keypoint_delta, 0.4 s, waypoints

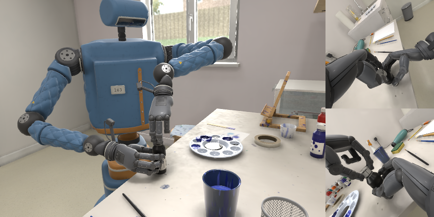R -32 342 652, 93 23 30, 31 0 -95, 35, tips 17 18 124, 26 69 125, 6 70 125, -15 68 121. L -27 282 656, 0 100 0, 10 0 100, 18, tips 20 -28 123, 25 -63 125, 6 -62 124, -14 -43 57. Camera 404, -1 27 96, 100 4 0

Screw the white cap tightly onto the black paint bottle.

R501501500503499488494499517t502531492i498482495m500492498r500499500 L500499501503501483496501516t496467486i498521491m500514493r500500500
